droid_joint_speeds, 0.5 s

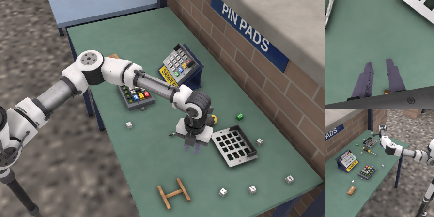R joints -41 101 94 85 -101 -86 -96, 817 -18 58, 0 -1 -100, 79 -61 1, 24. Torso joints 630. Base. Camera 572 -576 913, 16 66 -73, 97 -23 1

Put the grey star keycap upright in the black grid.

[0.73, -0.10, 0.01, -0.71, 0.07, -0.07, 0.50, 0.78, 0.001, 0.000, 0.000, 0.000]
